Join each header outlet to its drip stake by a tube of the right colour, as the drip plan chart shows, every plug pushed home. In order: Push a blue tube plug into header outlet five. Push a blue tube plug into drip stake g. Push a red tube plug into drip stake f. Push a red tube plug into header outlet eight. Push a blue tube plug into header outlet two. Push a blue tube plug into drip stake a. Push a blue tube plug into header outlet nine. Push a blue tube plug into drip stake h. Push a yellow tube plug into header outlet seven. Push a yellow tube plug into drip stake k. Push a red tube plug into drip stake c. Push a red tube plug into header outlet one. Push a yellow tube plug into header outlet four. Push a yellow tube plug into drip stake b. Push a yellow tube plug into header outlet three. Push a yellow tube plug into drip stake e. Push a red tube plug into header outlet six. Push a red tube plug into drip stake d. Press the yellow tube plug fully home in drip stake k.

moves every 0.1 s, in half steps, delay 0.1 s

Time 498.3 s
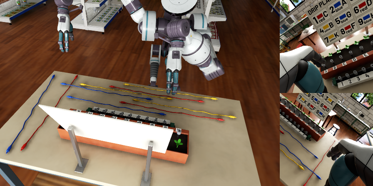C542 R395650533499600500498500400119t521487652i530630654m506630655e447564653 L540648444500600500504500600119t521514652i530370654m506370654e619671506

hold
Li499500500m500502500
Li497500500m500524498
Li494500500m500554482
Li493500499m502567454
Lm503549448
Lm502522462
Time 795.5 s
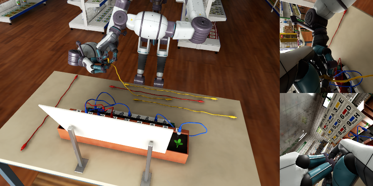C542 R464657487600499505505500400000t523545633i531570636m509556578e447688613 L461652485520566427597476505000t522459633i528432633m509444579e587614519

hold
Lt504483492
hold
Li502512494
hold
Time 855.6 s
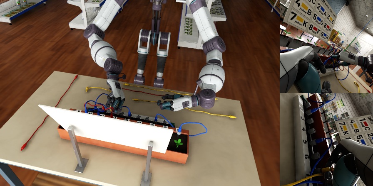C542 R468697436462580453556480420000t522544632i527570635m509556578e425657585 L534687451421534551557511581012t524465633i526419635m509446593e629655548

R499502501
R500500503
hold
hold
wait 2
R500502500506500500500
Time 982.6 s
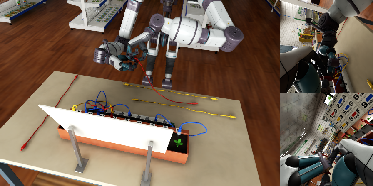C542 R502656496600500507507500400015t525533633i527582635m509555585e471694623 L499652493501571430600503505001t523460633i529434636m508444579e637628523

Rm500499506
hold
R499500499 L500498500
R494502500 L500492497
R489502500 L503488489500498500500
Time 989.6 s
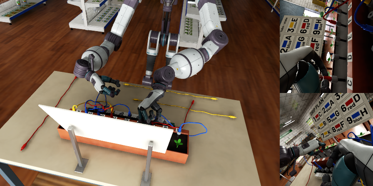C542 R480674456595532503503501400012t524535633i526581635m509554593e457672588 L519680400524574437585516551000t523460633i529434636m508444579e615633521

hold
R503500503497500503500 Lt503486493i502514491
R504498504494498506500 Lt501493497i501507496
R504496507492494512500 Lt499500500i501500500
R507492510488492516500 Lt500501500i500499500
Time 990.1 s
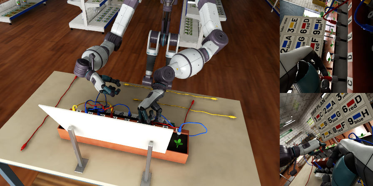C542 R480673456594534503504499400012t524535633i526581635m509554593e457672589 L519680400524573436585517551001t523460633i528434636m508444579e615633521

R510490510486490517500 L499496504
R512490511486490520500 L497494509t500500499i499499499
R510488512485490522500 L495486514t500501499i500499499
R510490512484490520500 L495478520t501505500i500494499m500501502
R512490511485488519500 L492462528501498501500t501506500i499488499m500501507e518488495
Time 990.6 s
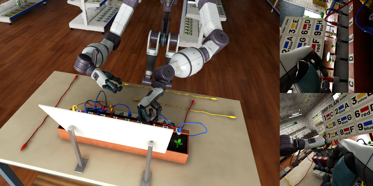C542 R482671459587550505513488402012t524535633i526581635m509554593e454671589 L519678402524573436585517551004t523462633i528432636m508444579e616632521

R512488511486488520500 L492450534501496501500t501503500i498490500m500502509
R512486511486490520500 L495446543502492504500t501499500m500501509
R510488512485490519500 L504458554502484507500t501497500m500500507
R510490512484490520500 L514474560502474510500t500497500
R512488511484490520500 L519484565502468513500t500497500m500499503
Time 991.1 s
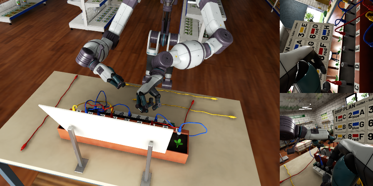C542 R485668462575566505526477406012t524535633i526581635m509554593e451670590 L518666412525575438580519556012t524466633i526421635m508446590e622631522

R514488511486490520500 L521490567502466513500e513532518
R513488512486490520500 L524496567502464513500e510532518
R510486512485488519500 L527496567502462513500e505532518
R512490514485488519500 L528498566503462514500e502534518
R513488512485490519500 L533500559502464513500e502532518
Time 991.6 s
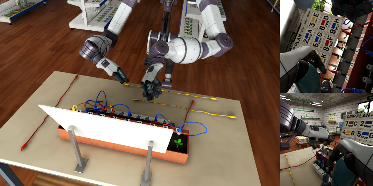C542 R487666465561579501540470413012t524535633i526581635m509554593e449669591 L524663430532580449557527578010t524463633i526421635m508445593e626640527

R513488512485490522500 L539504551502464513500e502530518
R513490512485490522500 L545508543502464513500e503528520
R512490511486490520500 L549512538503464514500e506528520
R513490512485490519500 L553514537503462514500
R513490512485488519500 L555514535502462513500
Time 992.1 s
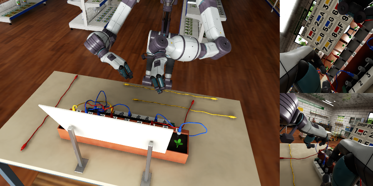C542 R490663468545589494553467422012t524535633i526581635m509554593e446668593 L535664444534586461525532591009t524463633i526421635m508445593e629649532

R512490514485488519500 L553512534502464513500
R510488512486490520500 L552512536503464511500
R512490514486490520500 L555514535505464513500
R513490512484490520500 L555514535503464514500e510522521
R514492514484490520500 L555514535502464513500
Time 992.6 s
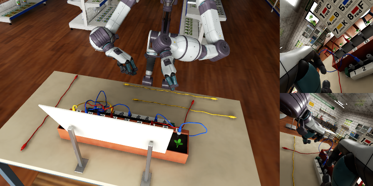C542 R492660471529594484567468433012t524535633i526581635m509554593e443667594 L550667454532591474490531595009t524463633i526421635m508445593e632657539

R514492514486490520500 L555514535503464511500
R509492511489492514500 L545512529502470510500
R506494508492494512500 L534508522502476507500
R506496508492494512500 L524506518502480507500e478540532
R507496507492494512500 L526508519503480508500e434586572
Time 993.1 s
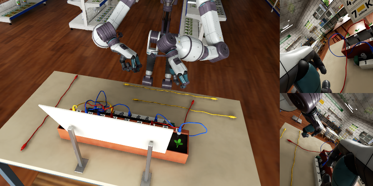C542 R494658474516595474576472442012t524535633i526581635m509554593e440666596 L562670463527595483461527588009t524463633i526421635m508445593e635662545

R509494511489492514500 L540516527503474508500e402610603
R510490512485490519500 L552522536502466510500e397598609
R512490514484490520500 L558528538500464511500e410574597
R512492514486490520500 L558534538502464513500e427554585
R513494515486490520500 L558542538503464511500e440542575
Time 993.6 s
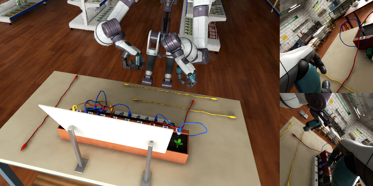C542 R496656476504593464584478451012t524535633i526581635m509554593e438665597 L573674471518598492437518575009t524463633i526421635m508445593e614685568

R513490512485488519500 L556542537502464510500e447532568
R510494512485490519500 L556544537502464510500e451528563
R510494515485490522500 L555544535503466511500e456522558
R513494515485490522500 L552548536503468511500e467518552
R512492514485490519500 L547554531502470510500e478516546
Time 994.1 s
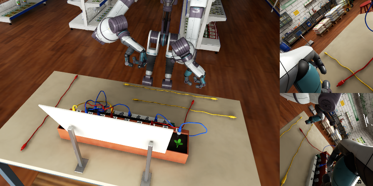C542 R499654480491587451592488462012t524535633i526581635m509554593e435664599 L588685481506600498414506551009t524463633i526421635m508445593e600694586

R510494512486490517500 L536564523502476507500
R509494511488492516500 L523564514502486504500e502512535
R506494506490494513500 L510554507500494500500e519508524
R504500504496496507500 L503538503e519506515
R501500501499498504500 L500520500e509502508
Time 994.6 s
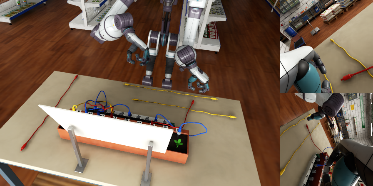C542 R501652482482578440595499470012t524535633i526581635m509554593e432663601 L596700487500600500406500535009t524463633i526421635m508445593e598697596

Le501500501
hold
hold
L500500500
hold
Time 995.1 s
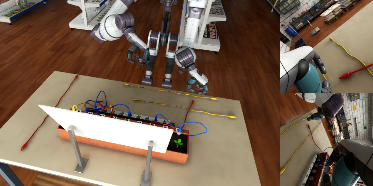C542 R501652482481577439596500471012t524535633i526581635m509554593e432663601 L596703487500600500406500535009t524463633i526421635m508445593e599698597

L500500500
hold
R500498500 L500498500
hold
hold
L496506490
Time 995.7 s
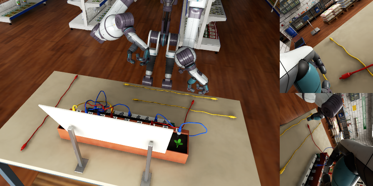C542 R501651482481577439596500471012t524535633i526581635m509554593e432662601 L596702487500600500406500535009t524463633i526421635m508445593e599698597

L491514478
L486520465500502500500
L483526457
L484528462500502500500
L489526473499502501500
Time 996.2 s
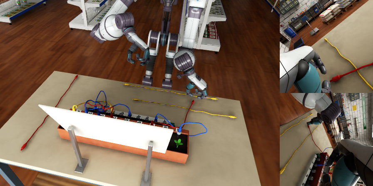C542 R501651482481577439596500471012t524535633i526581635m509554593e432662601 L593707479500600500407500536009t524463633i526421635m508445593e597696593

L494526489499502501500
R501500501 L497522497
L499518501e509502505
L500514500
hold
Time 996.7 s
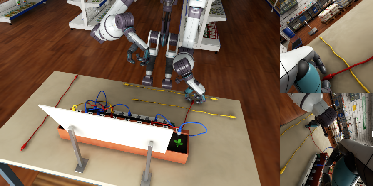C542 R501651482481577439596500471012t524535633i526581635m509554593e432663601 L592713477500600500407500537009t524463633i526421635m508445593e597696592

hold
hold
L501502501
L501504501
L500508500i499500500
L500512500
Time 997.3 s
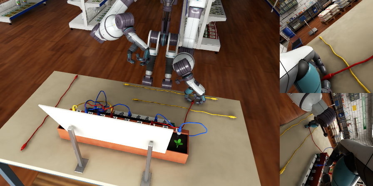C542 R501651482481577439596500471012t524535633i526581635m509554593e432662601 L592714476500600500407500537009t524463633i526421635m508445593e597696592

L500500500t500501500
Lt500499499i500502500m500500499
Lt501495498i501505499m500501496
Lt501493498i501507498
Lt501494498m500500496
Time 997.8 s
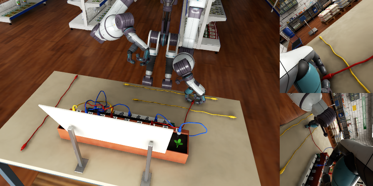C542 R501652482481577439596500471012t524535633i526581635m509554593e432663601 L592714476500600500407500537005t524460632i527424634m508446590e597696592

Lt500496499m500500496
Lt500497499i501503499m500500496
L500502500t500494498i501506498m500500496
L500504500t501491497i502509497m500500496
Lm500500496
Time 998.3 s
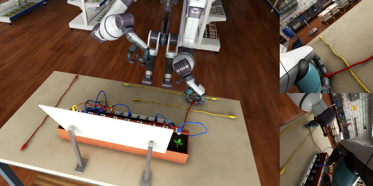C542 R501651482481577439596500471012t524535633i526581635m509554593e432662601 L592714476500600500407500537000t525456631i527428633m509446584e597696592

Lt501490497i502511496m500500496
Lt501489496i501511495m500499497
Li501512495
Lm500499499
Lm500499499
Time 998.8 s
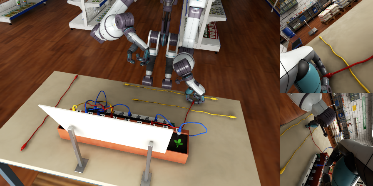C542 R501652482481577439596500471012t524535633i526581635m509554593e432662601 L592714476500600500407500537000t524455631i527429634m509445579e597696592

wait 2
L500498500
L500488500
L501470499500502503500
L501454496496506507500
L504448496495512514500
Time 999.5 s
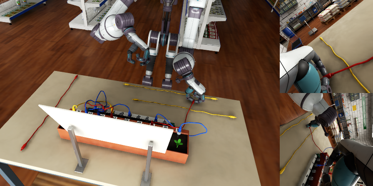C542 R501652482481577439596500471012t524535633i526581635m509554593e432663601 L592711476499600500407499538000t524455632i527429635m509444579e597696592

R501500501 L504450496491516521500
R511498500 L507454496488518524500
R525494499 L507460496487520529500e523506514
R547488500 L507462493487520529500e551506507
R564484500 L508462491487522529500e579502501
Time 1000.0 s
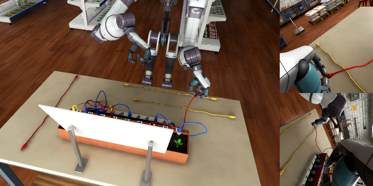C542 R504651482481577439596500471012t524535633i526581635m509554593e433663599 L592698475480598492415487551000t524455632i527429635m509444579e600696593

R575482500 L507462493487522531500e593500501
R581480499 L508462494487522531500e598496502
R582480501 L508464494487522531500e598494505
R582478501 L507462493487522531500e574494507
R581478499 L507466493487520531500e540498513
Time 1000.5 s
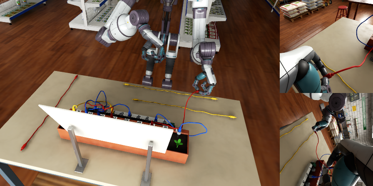C542 R523646482481577439596500471012t524535633i526581635m509554593e445664588 L593688473453588487433475569000t524455632i527429635m509444579e623696593

R581478499 L505470491487520531500i502512493
R581480499 L507474490487522531500
R581480499 L508474491487522531500
R581480499 L510476490487520531500
R581478499 L510476490487520531500
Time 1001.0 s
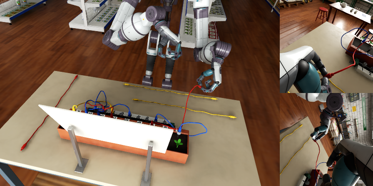C542 R545640482481577439596500471012t524535633i526581635m509554593e459663576 L593678471430570489456469584000t524455632i527429635m509444579e630695596

R582478501e537470452 L507478490485522530500
R582478501e513444443 L507478490485522530500
R578478499e511440445 L507476490487520531500
R578480499e537460455 L505476489487520531500
R581480499 L505476489487520531500
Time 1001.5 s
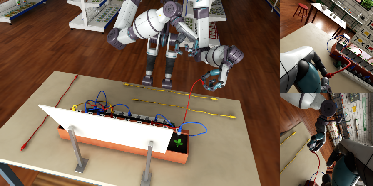C542 R567634482480577439596501470012t524535633i526581635m509554593e468652562 L594671469412548498482472594000t524455632i527429635m509444579e630695595

R582480501 L507478490485520530500
R579482498 L505478489485522530500e502492477
R573484495 L503476489487522529500e525488477
R561496489 L505476489488520530500e519486474
R549510480 L505478489488520530500
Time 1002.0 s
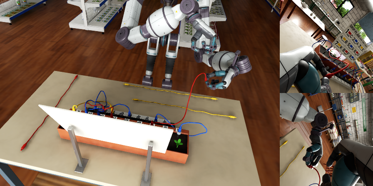C542 R588629482481577439596501471012t524535633i526581635m509554593e485647553 L595663466403523512508484598000t524455632i527429635m509444579e632693589

R538520472 L503476489487520529500
R527530465 L500480489489518526500
R523532464 L500486492493514519500
R520528467e503488491 L501490496495510511500
R515520478e490478488 L501494499497504506500
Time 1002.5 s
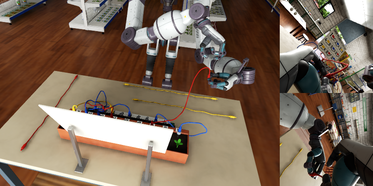C542 R598635474481577439596501471012t524535633i526581635m509554593e494646552 L596657464404502527527498596000t524455632i527429635m509444579e629690580

R510512487e488480489
R503506494e491490495
L499500501500500500500t502489496
hold
hold
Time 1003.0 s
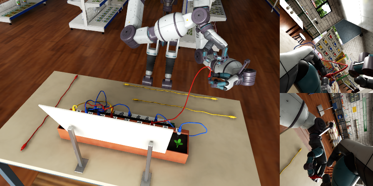C542 R600638471481577439596500471012t524535633i526581635m509554593e492642549 L596656464404500528528500596000t524455632i527429635m509444579e629689579

hold
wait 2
R500502500
hold
Li503512492
hold
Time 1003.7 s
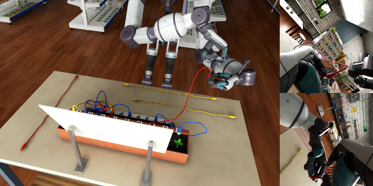C542 R600638471481577439596500471012t524535633i526581635m509554593e492643550 L596656464404500528528500596000t525455632i527429635m509444579e629689579

hold
R497506494
R495516487
R492526479
R492532473
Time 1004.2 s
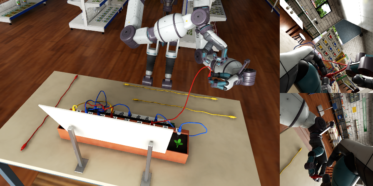C542 R600640470481577439596500471012t524535633i526581635m509554593e491643550 L596656464404500528528500596000t525455633i529429635m509444579e629689579

R494528478
R495520485
R498510493
L500500500
R500500500
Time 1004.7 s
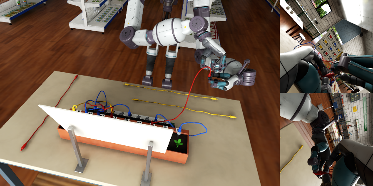C542 R598646465481577439596500471012t524535633i526581635m509554593e491645551 L596656464404500528528500596000t525455633i529429635m509444579e629689579

hold
hold
hold
R499508499496500496500
R498516496490500493500
R496526490484498488500
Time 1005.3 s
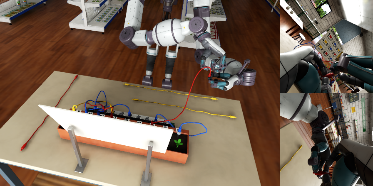C542 R598647464483576437596498471012t524535633i526581635m509554593e490646552 L596656464404500528528500596000t525455633i529429635m509444579e629689579

R495530487477498484500
R496530490480498484500
R497522494486498489500
R498510496491498495500
hold
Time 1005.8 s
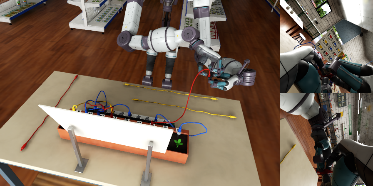C542 R598652462492567426595483474012t524535633i526581635m509554592e485656560 L596656464404500528528500596000t525455633i529429635m509444579e629689579

Rm499500501
hold
Lt503490496i501513492
hold
Rm500500501
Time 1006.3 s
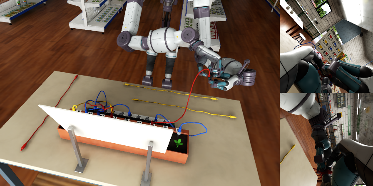C542 R598653462492567426595482474012t524535633i526581635m508554593e485657561 L596656464404500528528500596000t526455633i528429635m509444579e629689579

hold
Rt500503500i501496500
Rt500505500i501495500
hold
Rt500498500i500495500
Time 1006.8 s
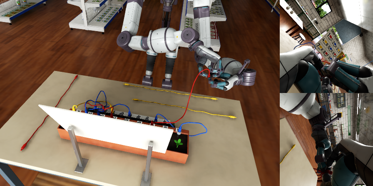C542 R598653462492567426595482474008t524537633i527577635m508554593e485657561 L596656464404500528528500596000t527455633i527430635m509444579e629689579

Ri500495500
Ri500495500
Ri501495500
Ri501495500
Ri501495500 Lt501489495i503512492
